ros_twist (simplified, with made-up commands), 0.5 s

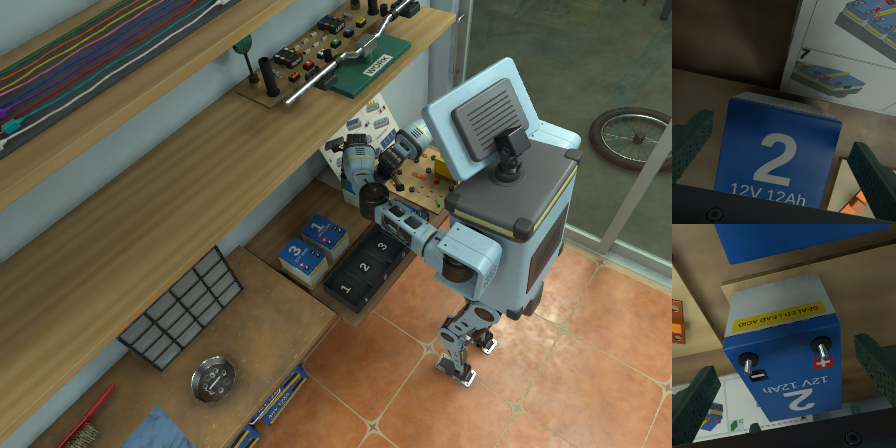R 492 8 133, 37 1 -93, -3 100 0, 110. L 612 11 131, 21 1 -98, 2 -100 -1, 110. Base. Camera -287 895 1474, 47 -39 -79, -76 -64 -14

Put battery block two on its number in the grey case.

right_twist: {linear: {x: 0.001, y: -0.001, z: -0.056}, angular: {x: -0.01, y: 0.00, z: 0.01}}
right_gripper: {position: 0.110}
left_twist: {linear: {x: 0.001, y: 0.001, z: -0.057}, angular: {x: 0.00, y: 0.00, z: 0.00}}
left_gripper: {position: 0.110}
cmd_vel: {linear: {x: 0.000, y: 0.000}, angular: {z: 0.000}}
